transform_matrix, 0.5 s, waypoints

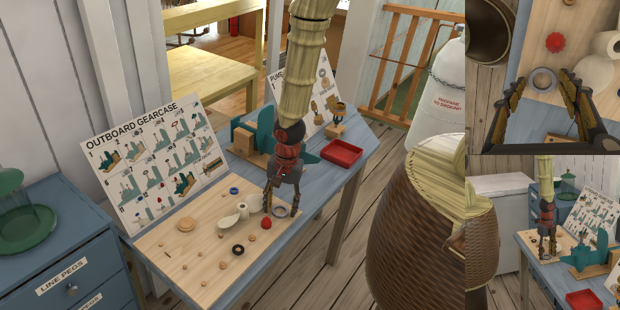R 440 130 34, 0 0 -100, 83 55 0, 63. Base. Camera -74 651 764, 67 -45 -60, -56 -83 0
matrix: -0.552 0.834 -0.003 0.440 0.834 0.552 0.000 0.130 0.002 -0.003 -1.000 0.034; gripper: 0.063
base: 0.000 0.000 0.000

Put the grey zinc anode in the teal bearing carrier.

matrix: -0.552 0.834 -0.003 0.441 0.834 0.552 0.000 0.130 0.002 -0.003 -1.000 0.035; gripper: 0.045
